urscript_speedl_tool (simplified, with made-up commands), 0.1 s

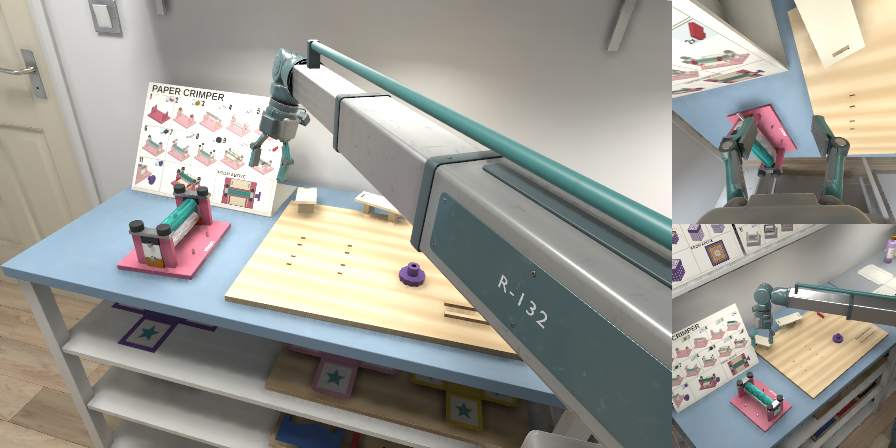R -140 382 863, -25 96 -9, 85 18 -50, 70. Base. Camera 529, 3 52 85, 100 -5 0

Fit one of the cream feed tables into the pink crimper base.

speedl(in_tool([0.160, 0.085, -0.025, 0.08, -0.23, -0.70]), a=5)
rq_move(70)
set_base([0.000, 0.000, 0.00])
